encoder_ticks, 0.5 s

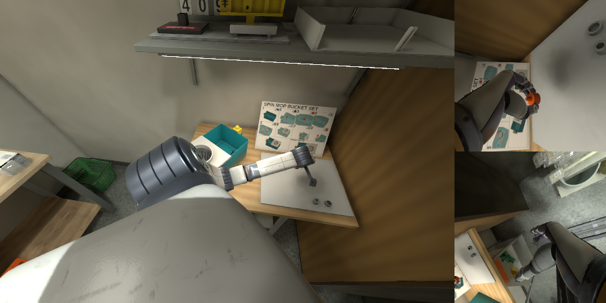R joints -33 22 41 132 -112 92 -89, 304 -328 214, 33 86 -40, 19 -47 -86, 96, tips 15 -12 123, 21 106 124, 4 106 125, -13 107 122, -28 104 102. L joints 20 21 -17 91 0 -68 2, 615 300 125, 8 39 -92, -99 16 -2, 23, tips 16 -27 124, 24 -64 125, 6 -65 125, -10 -40 59, -21 -40 53. Torso joints 864. Base. Head 62 49. Camera 86 69 753, 31 58 -76, 88 -47 0
1670,2296,2511,3548,769,3096,1036,96,15,-12,123,21,106,124,4,106,125,-13,107,122,-28,104,102,2271,2282,1850,3084,2043,1275,2076,23,16,-27,124,24,-64,125,6,-65,125,-10,-40,59,-21,-40,53,864,0,0,2048,2753,2607

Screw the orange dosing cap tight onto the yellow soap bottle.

1670,2296,2510,3548,768,3097,1036,96,15,-12,123,21,106,124,4,106,125,-13,107,122,-28,104,102,2225,2338,1986,3158,2002,1146,2179,8,17,-43,120,23,-57,123,5,-57,122,-11,-42,56,-22,-42,51,864,0,0,2048,2753,2607
